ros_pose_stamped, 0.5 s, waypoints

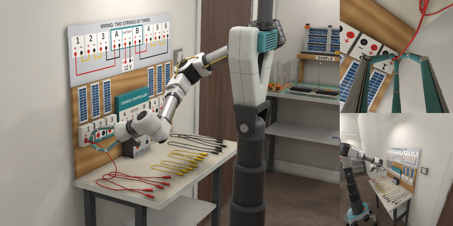R 616 155 965, 90 1 -44, -1 100 -1, 12, tips 0 -12 200, 11 6 199, -11 7 200. Base. Camera -625 1631 1631, 49 -83 -27, -86 -51 0
pose: {position: {x: 0.6156, y: 0.1548, z: 0.9654}, orientation: {x: -0.007, y: 0.849, z: 0.000, w: 0.528}}
gripper: {position: 0.0120}
thumb: {thumb_x: 0.0000, thumb_y: -0.0121, thumb_z: 0.1997}
index: {index_x: 0.0106, index_y: 0.0065, index_z: 0.1994}
middle: {middle_x: -0.0108, middle_y: 0.0066, middle_z: 0.1997}
base: {forward: 0.0000, left: 0.0000, turn_left: 0.000}

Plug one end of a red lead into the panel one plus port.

pose: {position: {x: 0.6156, y: 0.1548, z: 0.9654}, orientation: {x: -0.001, y: 0.718, z: -0.001, w: 0.696}}
gripper: {position: 0.0111}
thumb: {thumb_x: 0.0000, thumb_y: -0.0105, thumb_z: 0.1997}
index: {index_x: 0.0106, index_y: 0.0064, index_z: 0.1998}
middle: {middle_x: -0.0093, middle_y: 0.0056, middle_z: 0.1997}
base: {forward: -0.0002, left: 0.0001, turn_left: 0.000}
